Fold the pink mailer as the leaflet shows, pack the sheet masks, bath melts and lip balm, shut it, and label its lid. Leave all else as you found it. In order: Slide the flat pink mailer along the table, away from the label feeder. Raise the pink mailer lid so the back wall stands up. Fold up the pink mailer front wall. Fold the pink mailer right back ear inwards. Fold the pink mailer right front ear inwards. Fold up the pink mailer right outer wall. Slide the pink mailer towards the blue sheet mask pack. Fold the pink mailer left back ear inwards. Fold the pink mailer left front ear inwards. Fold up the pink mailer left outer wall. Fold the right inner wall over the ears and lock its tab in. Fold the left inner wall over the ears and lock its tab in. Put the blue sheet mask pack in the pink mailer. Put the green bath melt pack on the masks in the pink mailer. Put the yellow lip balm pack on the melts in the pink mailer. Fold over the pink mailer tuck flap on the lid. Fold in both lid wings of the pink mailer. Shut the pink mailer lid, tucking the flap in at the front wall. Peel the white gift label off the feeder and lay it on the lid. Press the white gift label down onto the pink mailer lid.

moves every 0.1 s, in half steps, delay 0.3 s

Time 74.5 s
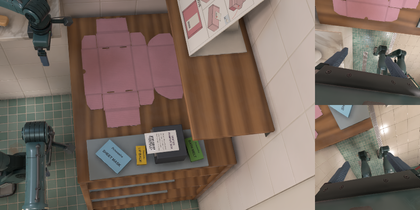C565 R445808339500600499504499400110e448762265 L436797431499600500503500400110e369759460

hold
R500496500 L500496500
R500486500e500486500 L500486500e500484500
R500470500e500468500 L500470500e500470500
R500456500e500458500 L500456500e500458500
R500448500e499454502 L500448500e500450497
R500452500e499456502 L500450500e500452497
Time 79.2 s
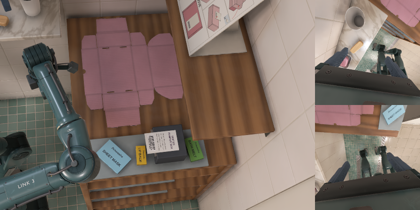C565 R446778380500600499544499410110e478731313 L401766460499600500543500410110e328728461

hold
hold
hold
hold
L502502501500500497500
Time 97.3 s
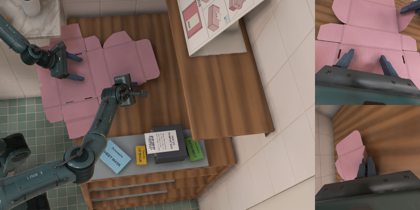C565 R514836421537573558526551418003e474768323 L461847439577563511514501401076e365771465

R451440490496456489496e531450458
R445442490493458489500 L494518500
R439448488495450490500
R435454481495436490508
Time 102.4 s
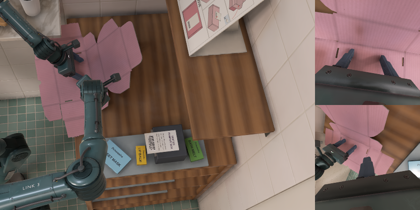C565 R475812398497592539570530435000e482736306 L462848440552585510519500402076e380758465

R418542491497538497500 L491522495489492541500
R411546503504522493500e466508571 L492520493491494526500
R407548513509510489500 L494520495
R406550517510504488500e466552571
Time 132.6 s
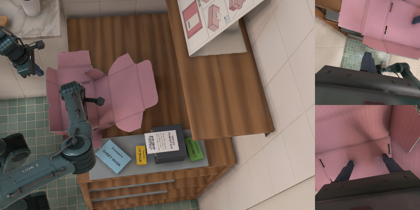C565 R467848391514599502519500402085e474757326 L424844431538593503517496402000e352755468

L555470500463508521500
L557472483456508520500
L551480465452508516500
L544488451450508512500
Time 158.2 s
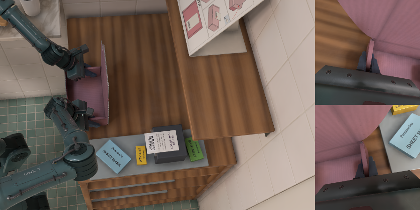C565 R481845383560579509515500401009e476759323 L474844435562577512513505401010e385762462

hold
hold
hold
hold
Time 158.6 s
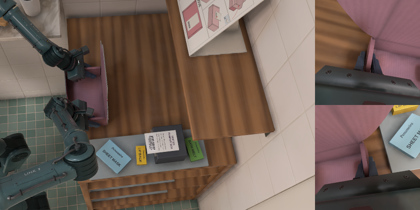C565 R481845383560579509515500401009e476759323 L473845435560579514514507401017e386762462

L499524504
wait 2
R500508500501500498505 L499518502495498496496
R502506501 L500510500491498495500
R500504503 L502502501490498494496
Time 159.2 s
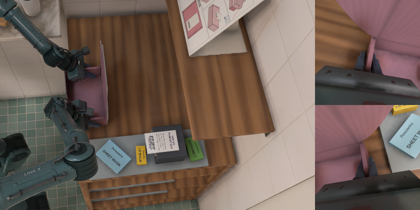C565 R481845383560579509515500401009e476759323 L473846436559580515514508401017e387762462

R502500504 L502496501490500494496
R502498504 L500494503494500495497
R502494501 L500492503
R500492497500502500500 L500490500
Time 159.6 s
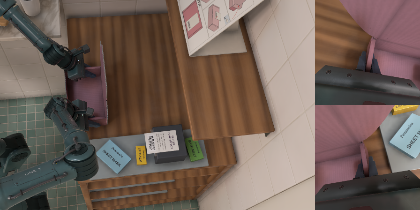C565 R481845383560579509515500401009e476759322 L473845435559580510515501401010e386762462

R500492497 L500490500501500498497
hold
hold
R500500500
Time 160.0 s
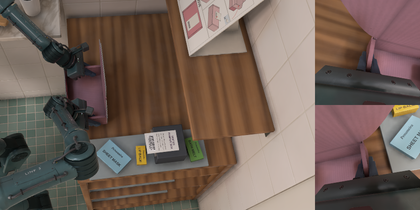C565 R481843383561578510515500401009e476758323 L473844435560579509515500401009e384761463

hold
B500499501
B504495511
B510489528
B517482545
B520479554
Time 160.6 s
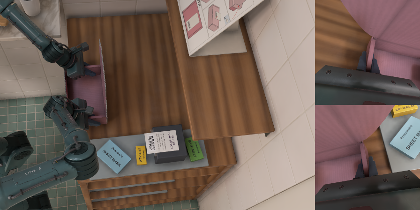C565 R481843384561578510516500401009e476758323 L473843436560579509515500401009e384761463

R501502498 B520479552
L500500500 B515484540
B508491521
L500500500498500499500
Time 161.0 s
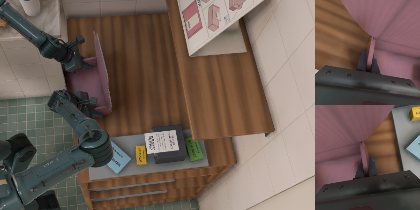C565 R483843394559579518528500404009e485758332 L468843445559579517528500404009e377761460

hold
hold
hold
hold
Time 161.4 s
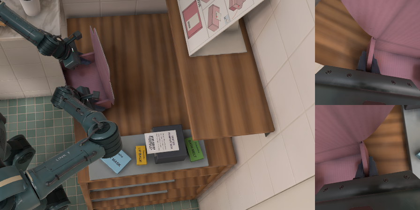C565 R484843399558579521534500406009e491758338 L466844448558579520533500406009e374761458

R526500488500496500500 L519500484500494500500
R552500476500490500500 L536498470500490500500
R564500471500488500500 L545498462500488500500
R562500474500490500500 L541498464500488500500
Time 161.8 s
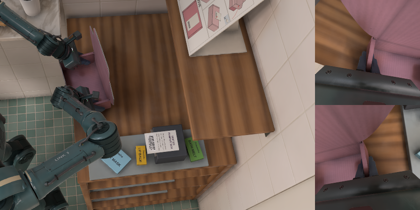C565 R484843398558579521534500406009e490758338 L466844448558579520533500406009e374761458

R558500476500490500500e530500444 L540500466498488499500
R554502477500492500500e523506451 L536502470500490497500
R533508486e513508469 L523506480
R510510495500500500517e501508496 L508510494500498500517
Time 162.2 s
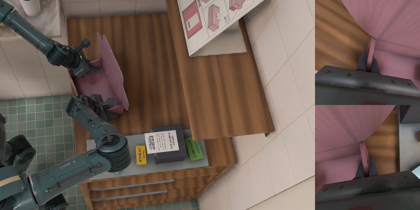C565 R497843393556579526542500409009e497755328 L476843441555579526541500409009e383765455

R500508500 L500508500
R500504500
hold
hold
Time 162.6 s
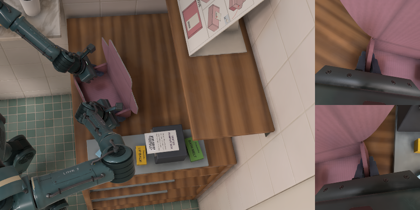C565 R503844390555578528545500411017e501756321 L480845437555579528545500411017e390767453

R498496499 L496496499
R493486496 L493486496
R479460490500500500500 L479458490e480474514
R466436484 L467434483e470462519
R460422479 L459422480e465458520
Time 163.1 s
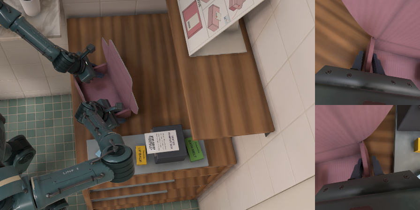C565 R503844390555579528545500410026e501756321 L479845437555579528545500411026e389767453

R460426479 L460428479e467460517
R476454488 L475456486
L491484495
hold
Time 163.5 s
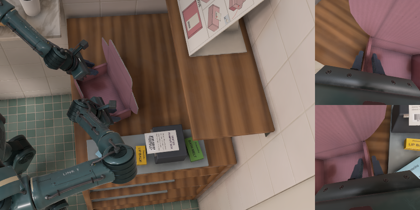C565 R496832387555579528545500411026e502749319 L473833434555579528545500411026e384761456

hold
hold
hold
hold
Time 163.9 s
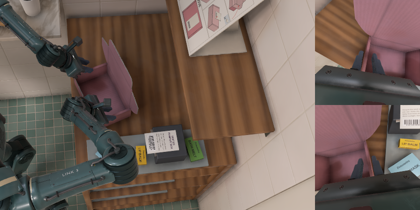C565 R493826385555579528545500411026e502746318 L470827432555579528545500411026e381757457

L498500499
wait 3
R502482473501526511540 L481484516488504508514
R506466444503550524540 L461468530476506519500
R519468429504560530540e517486441 L452456535470506522500e462470507
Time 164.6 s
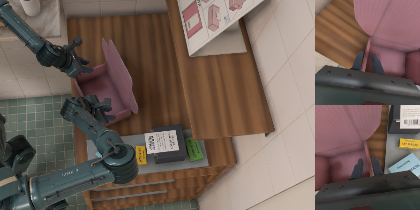C565 R493826385555579528545500411026e502746318 L470827432555579528545500411026e381757457

R534484426504562530540e515490434 L456460530472506521500e448456511
R540492429504562530540 L473474519480504511500
R536496428504564530540 L491488508
R516510435502562528535
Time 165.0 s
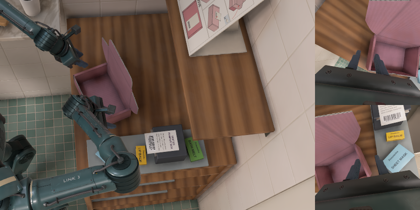C565 R494822378551584516522505403043e505744310 L464822437548586518543494410040e373752460

R494522442502562528500
R471536451504562530500e501522462 L500500503
R460542458503558527500
R470528477501536517500
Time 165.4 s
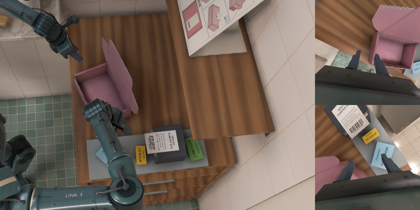C565 R501821361532595497469507405084e507745295 L460818440542591506542487410040e368747460

R488510492
hold
hold
R501544493500502500500
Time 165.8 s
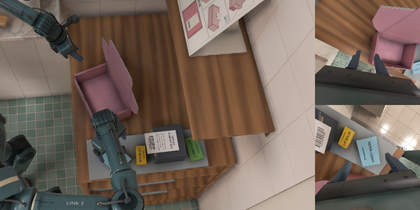C565 R495828353512599490435500424101e507750289 L460818440542591507542487410040e368748460

R502584489500504500500
R503586487
R507560492e498524506
R503530497
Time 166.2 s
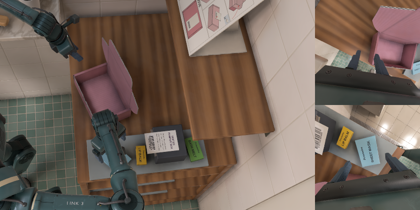C565 R495831352512599490434500425101e507752289 L460818440542591507542487410040e368747460

hold
hold
R501500498500500500466
hold
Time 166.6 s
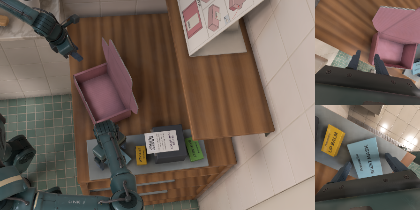C565 R495845350512599489433500426101e507758290 L460818440542591507542487410040e368747460

hold
hold
hold
hold
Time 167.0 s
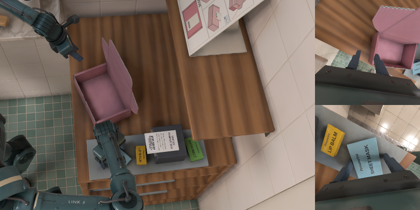C565 R496845350512599490433500426086e507758290 L460818440542591507542487410040e368747460

R500496500
R499476502
R497452503500500500490
R492428509
R488418511
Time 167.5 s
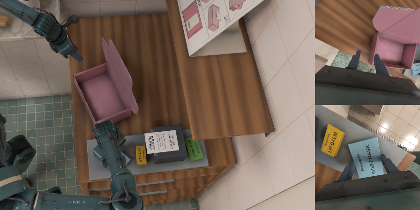C565 R496845350512599490433500426074e507758290 L460818440542591507542487410040e368747460

R491444508
R496480502
Re500494503
hold
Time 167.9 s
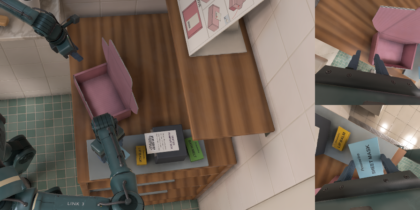C565 R494833351512599490433500426074e507752289 L460818440542591507542487410040e368747460

hold
hold
hold
R520482517500474500500
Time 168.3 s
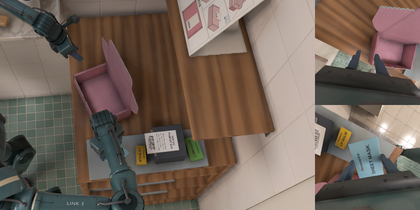C565 R494829352512599489433500426074e507751289 L460818440542591507542487410040e368747460

R538466530500448500500
R540460539500438500500
R530468542501438498500e500478513
R512478547501436498500e499482526
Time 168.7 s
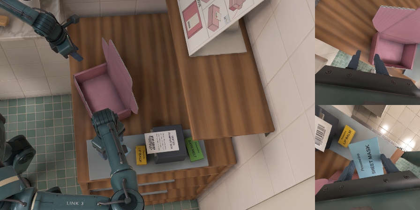C565 R496826354513599491443500418074e507750289 L460818440542591507542487410040e368747460

R495488551500436500500e498492536
R479498558500436500500e498498543
R468506562500436500500e495506551
R465508565500436497500e493504554
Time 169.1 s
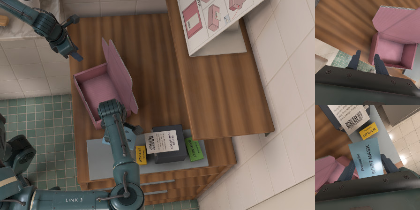C565 R501821362515599497481500402074e507746293 L460818440542591507542487410040e368748460

R466506571501440498500
R466506579500462500500
R467504588500484500500
R470510590500496500500
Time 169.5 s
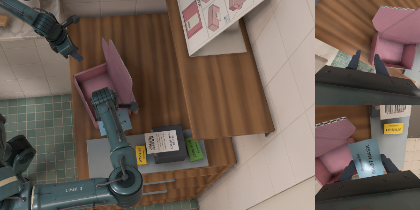C565 R496821375515599504528500404074e506746303 L460818440542591507542487410040e368747460

R474518588e465518584
R482544567e468526565
R490572542e475542542
R497592521e479552527
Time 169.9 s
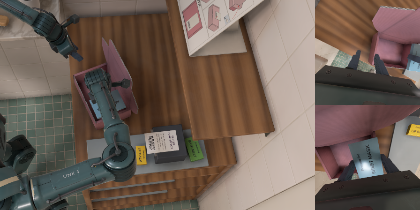C565 R488823395514599506545499411074e502749320 L460818440542591507542487410040e368748460

R500596513e480556520
R499572507e484544513
R500544500e492526503
R501520498e497512500
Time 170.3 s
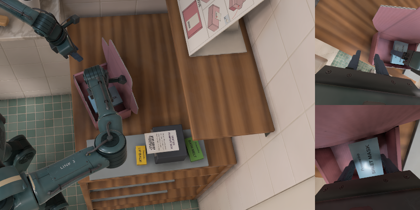C565 R486839404514599507545500411074e495757331 L460818440542591507542487410040e368747460

Re500502500
hold
hold
R500500500500500500514
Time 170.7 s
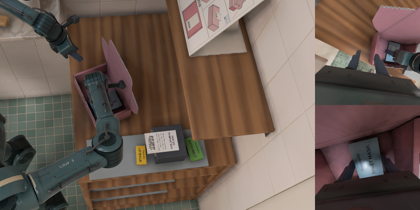C565 R486847405514599507545500411074e493764333 L460818440542591507542487410040e368747460

hold
hold
hold
hold
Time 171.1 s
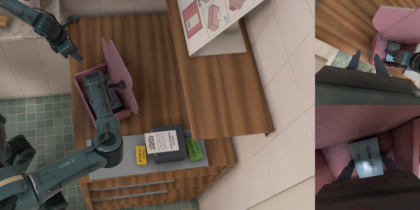C565 R486847405514599507545500410080e493764333 L460818440542591507542487410040e368747460

hold
R500494500
R501458496
R502418491
R500400487e522442477
R503404479500500500522e522440471
